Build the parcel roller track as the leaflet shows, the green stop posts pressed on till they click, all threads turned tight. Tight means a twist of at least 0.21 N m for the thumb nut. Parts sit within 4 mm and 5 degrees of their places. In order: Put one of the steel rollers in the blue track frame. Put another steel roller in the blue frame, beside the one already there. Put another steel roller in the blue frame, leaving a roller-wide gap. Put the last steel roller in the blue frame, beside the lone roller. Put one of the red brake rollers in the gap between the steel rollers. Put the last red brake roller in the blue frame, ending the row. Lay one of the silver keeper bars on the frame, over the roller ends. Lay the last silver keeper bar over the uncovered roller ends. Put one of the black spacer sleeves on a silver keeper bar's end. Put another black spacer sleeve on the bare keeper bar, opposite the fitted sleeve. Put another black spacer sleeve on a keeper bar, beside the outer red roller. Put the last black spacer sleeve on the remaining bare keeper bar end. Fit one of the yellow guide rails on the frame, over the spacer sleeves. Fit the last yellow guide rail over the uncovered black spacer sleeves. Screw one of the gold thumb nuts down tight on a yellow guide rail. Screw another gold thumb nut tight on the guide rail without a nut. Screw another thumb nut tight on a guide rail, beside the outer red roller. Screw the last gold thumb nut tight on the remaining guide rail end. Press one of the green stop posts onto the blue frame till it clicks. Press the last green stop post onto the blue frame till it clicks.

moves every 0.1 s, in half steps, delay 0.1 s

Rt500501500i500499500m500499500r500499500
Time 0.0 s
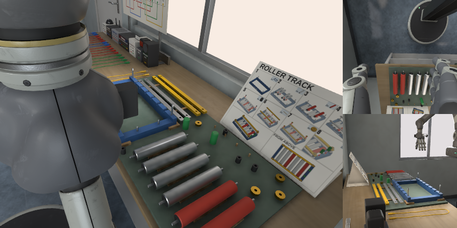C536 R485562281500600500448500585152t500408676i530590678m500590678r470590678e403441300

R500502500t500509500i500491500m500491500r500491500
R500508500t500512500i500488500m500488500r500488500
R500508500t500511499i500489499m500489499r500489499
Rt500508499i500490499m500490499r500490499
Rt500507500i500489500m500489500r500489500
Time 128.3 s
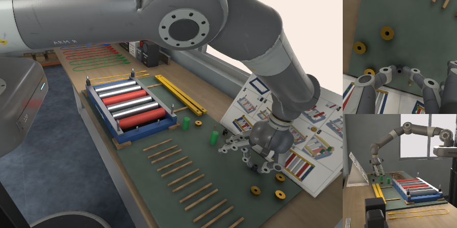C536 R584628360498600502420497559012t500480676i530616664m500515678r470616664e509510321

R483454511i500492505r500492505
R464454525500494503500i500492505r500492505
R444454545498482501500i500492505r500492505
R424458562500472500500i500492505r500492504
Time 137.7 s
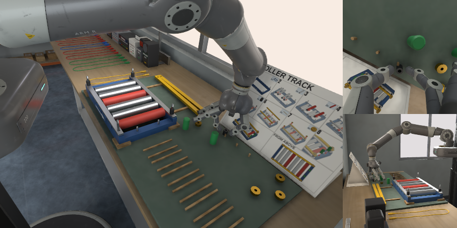C536 R569628404497600502410497544027t500474676i530624657m500524678r470625657e507511345

Rt500505500m500494500
R500500500
R500502500t500505500m500494500
Rt500505500m500494499
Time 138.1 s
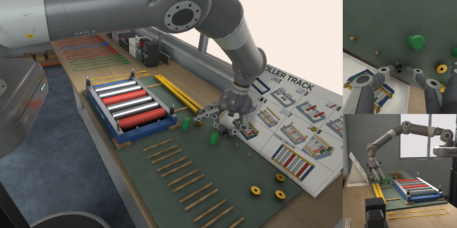C536 R568628404497600502410497544021t500477676i530624657m500521679r470625657e507510345

Rt500505500m500494500
Rt500502500m500498500
Rt500503498i500499501m500493497r500499501
Rt500507497i500494505m500486494r500495504
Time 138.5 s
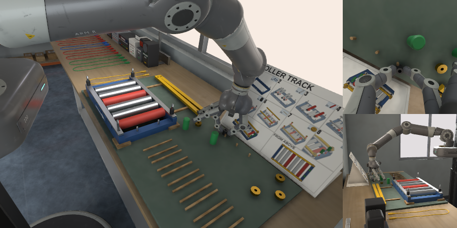C536 R568628404497600502410497544014t500480676i530624657m500517679r470625657e507511345

Rt500511495i500493506m500482492r500492507
Ri500492506m500484493r500493506
Rt500511496i500492506m500483493r500492506
R500496500i500492506r500492506
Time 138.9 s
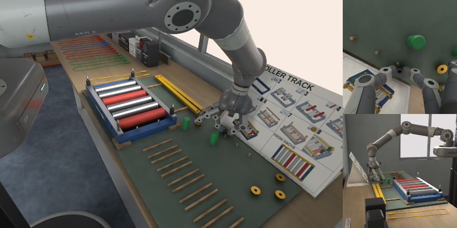C536 R568628404497600502410497544011t500481675i530618663m500515678r470619662e507511345

R500480500i500492505r500492506
R499462498i500492505r500492505
R496440498i500492505r500495503
R487428498498496501500i500492505e489450481
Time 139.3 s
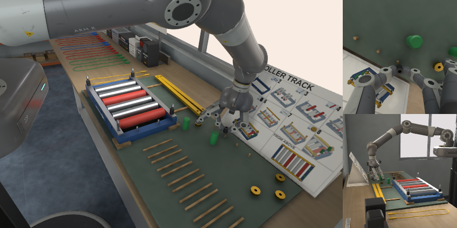C536 R568626404497600502410497544011t500481675i530609669m500515678r470610669e506508344

R465428493498492501500i500493504r500496502
R439440486501486502500
R411454481501482502500r500495503
R392468478498478501500i500498501r500495502
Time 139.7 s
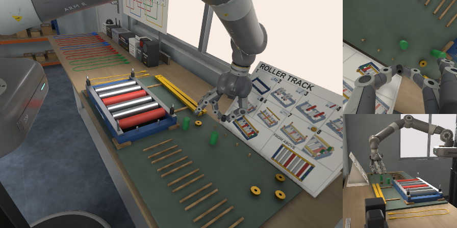C536 R561609402497600502408497538011t500481675i530599675m500515678r470603672e503493338

R387474478498478501500
R384476478500478503500
R383476476500478503500i500499500r500496502
R384478478500476503500e460444471
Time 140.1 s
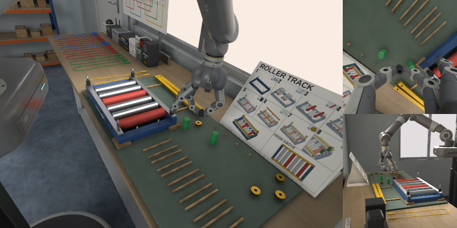C536 R536603398498600501403497522011t500481675i530598675m500515678r470598675e494475330

R385478479500476503500e460448474
R384478478500478503500i500498501e456448479
R384476478498478501500e452450483
R384476478498476501500e450452487
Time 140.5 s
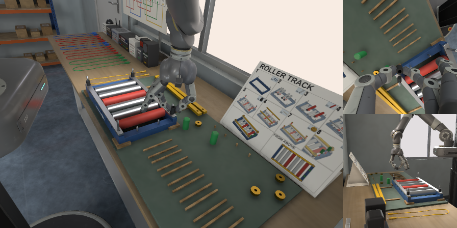C536 R510598393497600501400497505011t500481675i530597676m500515678r470595677e484462325

R386478477500476503500
R387480478500478503500
R388484480500480503500
R398494482500482503500
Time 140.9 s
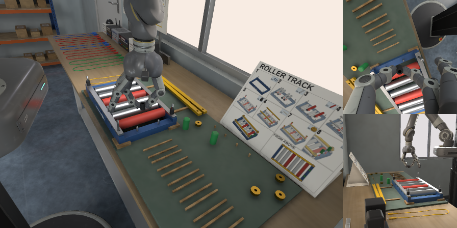C536 R485593387498600500401498487011t500481675i530595677m500515678r470595677e472451322

R425518485500486503500
R454538492500492503500
R479546500
R494540502
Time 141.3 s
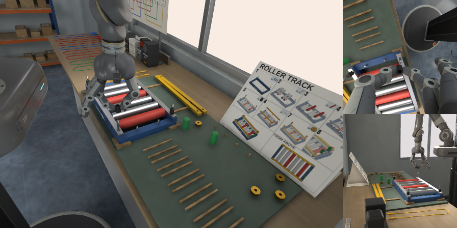C536 R468596384497600499403497477011t500481675i530595677m500515678r470595677e467447326

R499522498
hold
hold
R500500500
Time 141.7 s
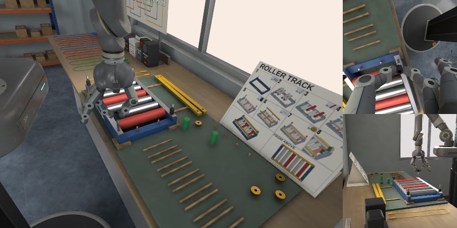C536 R467602384496600499403496477011t500481675i530595677m500515678r470595677e471450330

hold
R501502502
R503504500498500501500
R503506500498500504500
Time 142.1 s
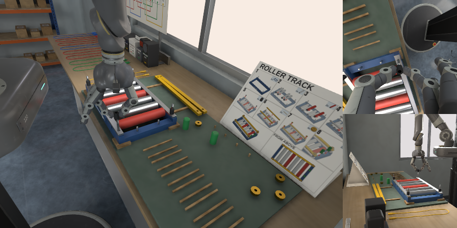C536 R467602384497600499403496477011t500481675i530595677m500515678r470595677e471451330

R501506502
R501506502
R501508502
R500510500
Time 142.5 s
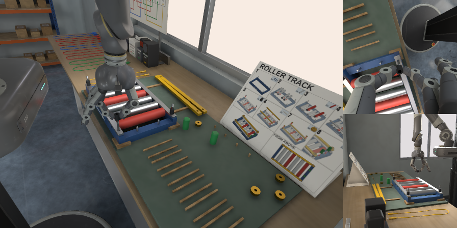C536 R467603384495600498403494477011t500481675i530595677m500515678r470595677e473452330

R500510500
R500510500
R500510500
R500510500
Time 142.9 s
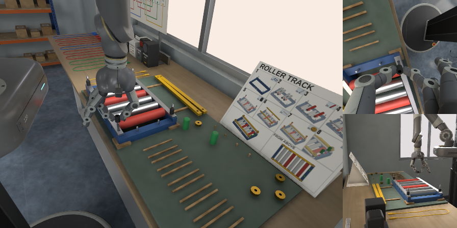C536 R467606384495600498403494477011t500481675i530595677m500515678r470595677e475454332

R500510500
R500510500
R500510500
R499510498
